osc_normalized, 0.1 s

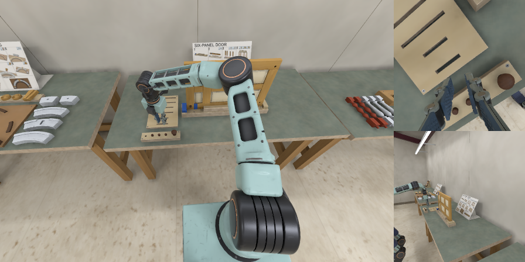R 570 285 92, 16 -1 -99, -38 -92 -5, 24. Base. Camera -6 129 729, 61 -5 -79, -8 -100 0

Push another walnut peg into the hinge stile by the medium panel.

[-0.031, 0.047, -0.006, 0.026, 0.109, -0.031, 0.66, 0.000, 0.000, 0.000]
